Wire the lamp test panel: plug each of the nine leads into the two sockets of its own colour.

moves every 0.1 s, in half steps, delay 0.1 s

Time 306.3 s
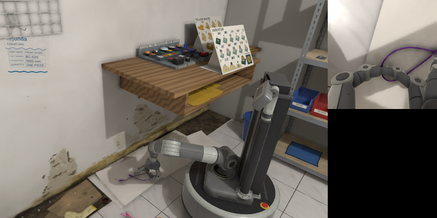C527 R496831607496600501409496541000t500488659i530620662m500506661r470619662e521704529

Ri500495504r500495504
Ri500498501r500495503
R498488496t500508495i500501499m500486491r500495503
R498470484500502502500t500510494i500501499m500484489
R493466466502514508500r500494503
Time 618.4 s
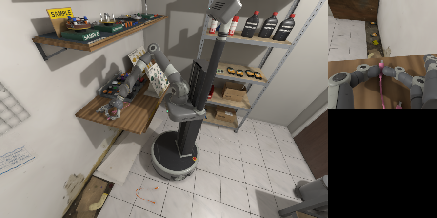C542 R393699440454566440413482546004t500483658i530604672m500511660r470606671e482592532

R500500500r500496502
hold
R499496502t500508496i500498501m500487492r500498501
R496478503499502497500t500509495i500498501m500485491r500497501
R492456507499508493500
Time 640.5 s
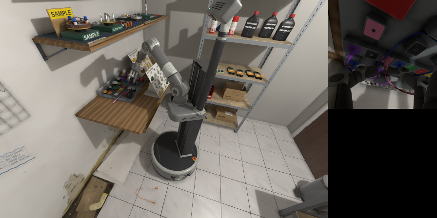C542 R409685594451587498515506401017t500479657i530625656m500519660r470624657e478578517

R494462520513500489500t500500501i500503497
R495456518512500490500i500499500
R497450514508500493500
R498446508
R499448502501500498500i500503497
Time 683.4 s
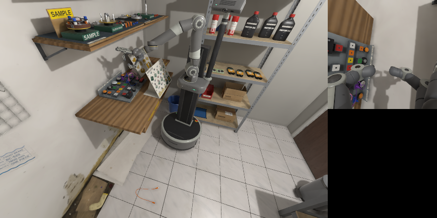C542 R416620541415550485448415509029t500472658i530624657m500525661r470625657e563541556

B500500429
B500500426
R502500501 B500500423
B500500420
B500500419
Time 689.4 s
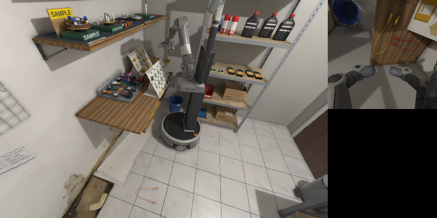C542 R512651729480591536403476506030t500472658i530624657m500525661r470625657e537556614

R500578572496470491500
R501582568496472491500
R502584562498474490500
R504588556500474491500
R506586548499474493500
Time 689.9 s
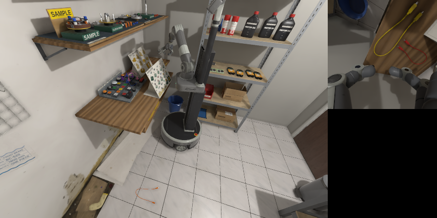C542 R511674747479594526403484480030t500472658i530624657m500525661r470625657e535577640

R506582539499476493500
R506568532499482493500
R505552521500486496500
R503532511501492498500
R503514504
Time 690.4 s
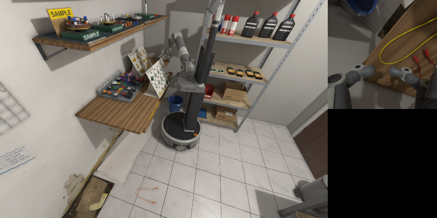C542 R513694756481596520408489463029t500472658i530624657m500525661r470625657e536592651

hold
hold
hold
hold
hold
R500496500
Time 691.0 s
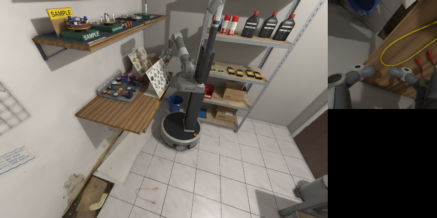C542 R513694757481596520408489462030t500472658i530624657m500525661r470625657e536592651

hold
hold
hold
R498516504500498500500
R495532506500496500500
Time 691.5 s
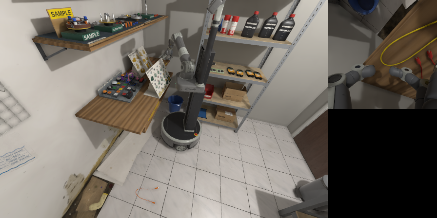C542 R513694757481596520408489462030t500472658i530624657m500525661r470625657e536592651

R495538506500496500500
R495534506500496500500
R495534504
R495534506500498500500
R497526505
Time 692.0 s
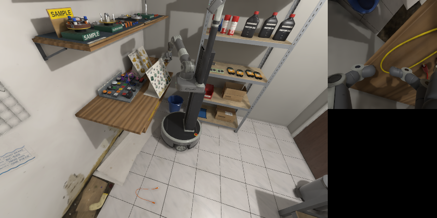C542 R511704759480596519409489459030t500472658i530624657m500525661r470625657e536599654

R498514504
hold
R497510501
Rt500498502
Rt500497503
Rt500502502m500495499
Rt500503502
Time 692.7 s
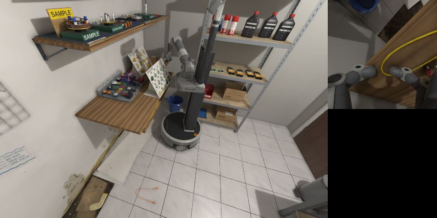C542 R511706759481596519409490459028t500474656i530624657m500525661r470625657e536602655

Rm500494500
Rt500503502m500495500
Rm500495500
Rm500495500
Rt500502501m500495500
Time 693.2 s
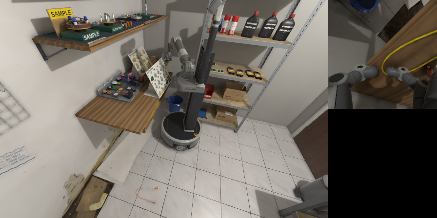C542 R512706760481596520409490459015t500478657i530624657m500517660r470625657e536602656

Rt500503501m500495500
Rt500503501m500495500
Rt500503501m500495500
Rt500503501m500495500
Rt500503501m500495500
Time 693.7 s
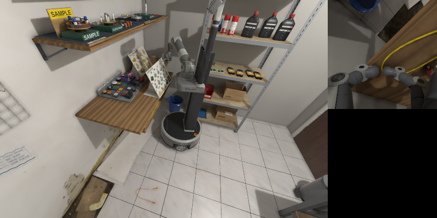C542 R511706760481596520409490459005t500482657i530624657m500510660r470625657e536602656

Rt500503501m500497500
Rt500503501
Rt500503501m500495500
R497502496t500504501
R499496497
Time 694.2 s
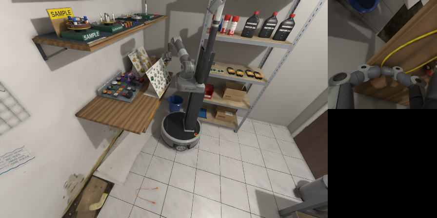C542 R511706759480596519409490459000t500485657i530624657m500505661r470625657e536602655

R500488500500500500500t500504501
R502480501t500505500
R500472500t500505500
R501472498t500506499
R500482500t500506499
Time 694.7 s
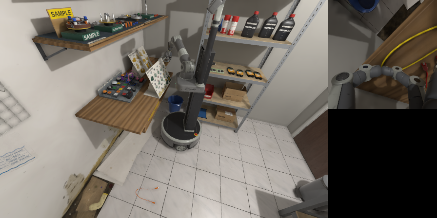C542 R511702759480596519409490459000t500488659i530624657m500506663r470625657e536600655

Rt500506499
R500500500t500502498m500495497
Rt500503497i500499501m500491495r500498502
Rt500505496i500495504m500488493r500493506
Rt500506495i500491508m500487492
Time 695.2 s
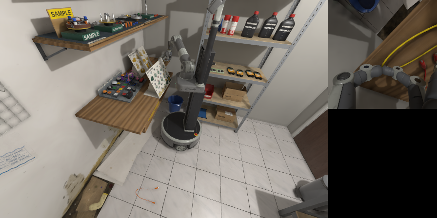C542 R511700759480596519409490459000t500489659i530623658m500507663r470623658e536599654

R498500499r500492506
Ri500492506r500492506
R500494500t500507496i500492506r500492506
R500484500i500492506r500492505e500486500
R500474500i500492505r500492505e500474500
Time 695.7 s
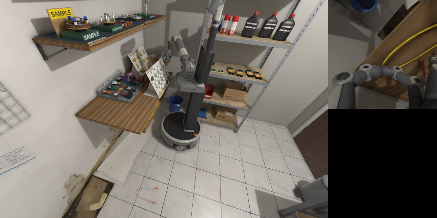C542 R511699759480596519409490459000t500489659i530612667m500507662r470612667e536598654

R500464500i500496503r500492505e500464500
R501458498r500492505e500460500
R500450500i500498501r500492505e501456498
R501454498i500501500r500493504e500458500
R500460500e500460500
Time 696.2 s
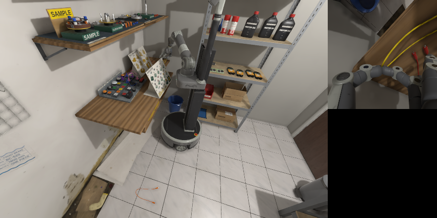C542 R511686759480596519409490459000t500489659i530603673m500507662r470599675e536586654

R500460500e500460500
R500460500r500499500e500460500
R500460500e500460500
R498460499r500499500e500460500
R500460500r500498501e500460500
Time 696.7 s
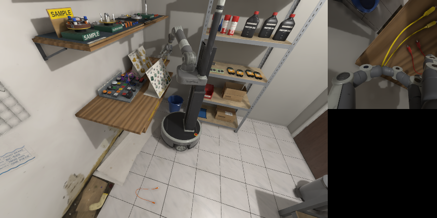C542 R511675759480596519409490459000t500489659i530607671m500507662r470597676e536575654

R501460498e500460500
R500462500e500462500
R500460500e500462500
R500460500e500460500
R500460500e500460500
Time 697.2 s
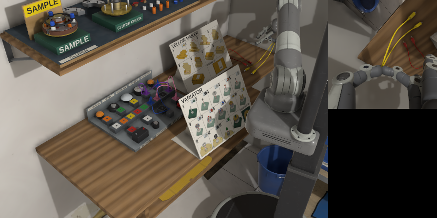C539 R663770748492596526401490506000t500489659i530607671m500507662r470595677e636669643

R500460500e500460500
R500460500e500460500
R500458498e500458500
R500458498e500460500
R500460500e500462500
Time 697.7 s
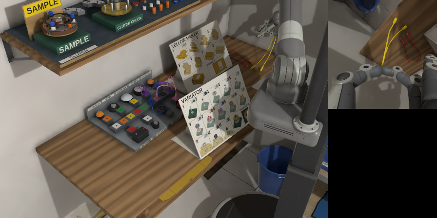C539 R663758748492596526401490506000t500489659i530607671m500507662r470595677e636658643

R500466500e500464502
R500472500e500466502
R498482500e500476502
R498492500
hold
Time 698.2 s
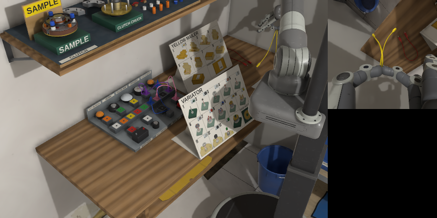C539 R663752748492596526401490506000t500489659i530607671m500507662r470595677e636651644

hold
hold
hold
hold
hold
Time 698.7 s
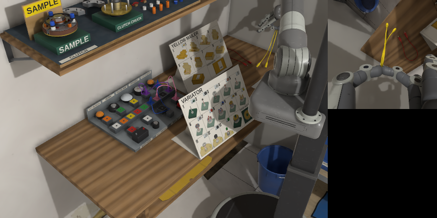C539 R663752749492596526401490506000t500489659i530607671m500507662r470595677e636651644

hold
hold
hold
hold
hold
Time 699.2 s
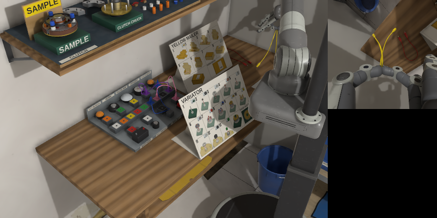C539 R663752749492596526401490506000t500489659i530607671m500507662r470595677e636651644

hold
hold
hold
hold
hold
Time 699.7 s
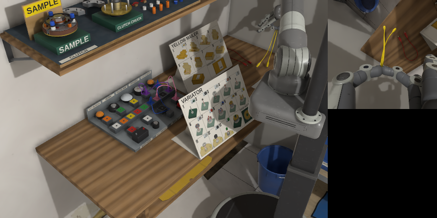C539 R663752749492596526401490506000t500489659i530607671m500507662r470595677e636651644

hold
hold
hold
hold
hold
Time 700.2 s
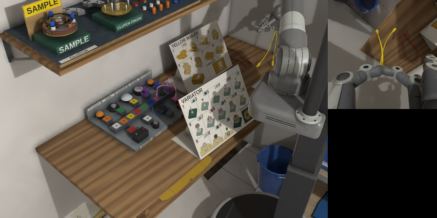C539 R663752749492596526401490506000t500489659i530607671m500507662r470595677e636651644

hold
hold
hold
hold
hold
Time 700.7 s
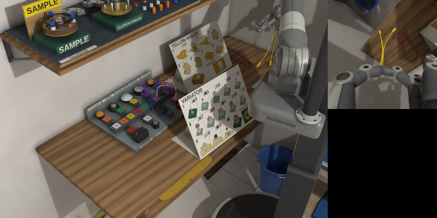C539 R663752749492596526401490506000t500489659i530607671m500507662r470595677e636651644

hold
hold
hold
hold
hold
